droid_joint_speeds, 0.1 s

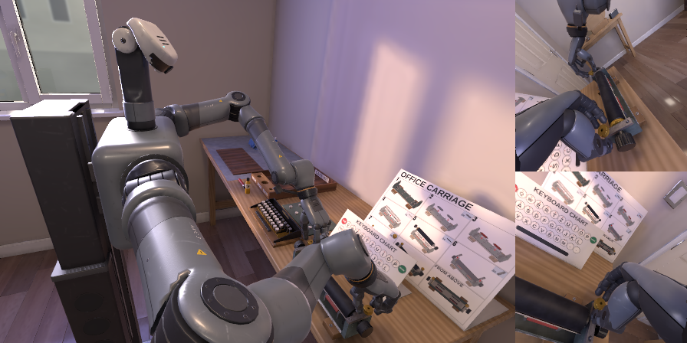R joints 10 96 -36 129 38 -48 74, 508 -350 97, 0 0 -100, 99 -17 0, 24, tips 15 26 123, 25 67 124, 6 67 124, -13 42 59. L joints 95 41 -102 107 91 -25 3, 502 -97 99, 2 0 -100, -15 99 0, 28, tips 17 -24 123, 25 -69 125, 6 -69 124, -13 -41 65. Torso joints 638. Base. Camera 89 -659 630, 33 85 -41, 94 -35 5

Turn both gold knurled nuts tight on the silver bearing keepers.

[0.00, 0.00, 0.00, 0.00, 0.00, 0.00, 0.00, 0.73, 0.000, 0.000, 0.000, 0.000, 0.000, 0.000, 0.000, 0.000, 0.000, 0.000, 0.000, 0.000, 0.00, 0.00, 0.00, 0.00, 0.00, 0.00, 0.00, 0.71, 0.000, 0.000, 0.000, 0.000, 0.000, 0.000, 0.000, 0.000, 0.000, 0.000, 0.000, 0.000, 0.000, 0.000, 0.000, 0.00]
